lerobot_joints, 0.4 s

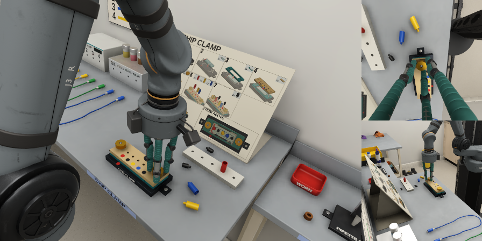R joints 94 -36 17 128 -11 42 -133, 193 -392 53, -1 1 -100, -90 44 1, 32. Torso joints 695. Base. Camera -195 -233 502, 72 -39 -57, -41 -91 10
{"j1.pos": 94.4, "j2.pos": -36.2, "j3.pos": 16.7, "j4.pos": 127.7, "j5.pos": -10.9, "j6.pos": 42.1, "j7.pos": -133.2, "grip.pos": 25, "t1.pos": 695.1, "forward.pos": 0.0, "left.pos": 0.0, "turn_left.pos": 0.0}

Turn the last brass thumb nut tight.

{"j1.pos": 91.2, "j2.pos": -30.7, "j3.pos": 16.0, "j4.pos": 128.9, "j5.pos": -10.2, "j6.pos": 41.1, "j7.pos": -81.4, "grip.pos": 16, "t1.pos": 695.3, "forward.pos": 0.0, "left.pos": 0.0, "turn_left.pos": 0.0}
